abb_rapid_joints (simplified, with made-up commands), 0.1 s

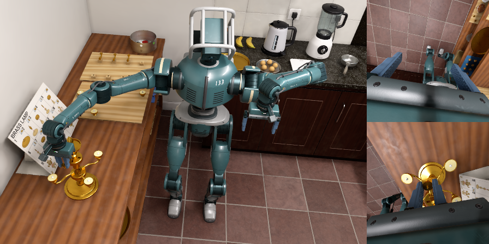R joints 99 52 -95 37 -88 96 -12, 536 -560 275, 0 0 -100, -7 -100 0, 21. L joints 147 47 -119 105 129 -97 50, 382 228 443, 0 0 -100, 0 -100 0, 110. Torso joints 424. Base. Camera 1412 -20 1407, -73 -4 -68, -10 99 4
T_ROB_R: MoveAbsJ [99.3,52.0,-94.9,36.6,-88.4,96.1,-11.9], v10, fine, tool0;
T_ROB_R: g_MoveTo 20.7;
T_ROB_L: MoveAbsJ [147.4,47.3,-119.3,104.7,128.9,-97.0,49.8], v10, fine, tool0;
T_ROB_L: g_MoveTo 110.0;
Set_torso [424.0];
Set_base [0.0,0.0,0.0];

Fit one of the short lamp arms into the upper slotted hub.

T_ROB_R: MoveAbsJ [99.1,51.5,-95.0,32.3,-88.8,95.9,-18.6], v200, fine, tool0;
T_ROB_R: g_MoveTo 0.5;
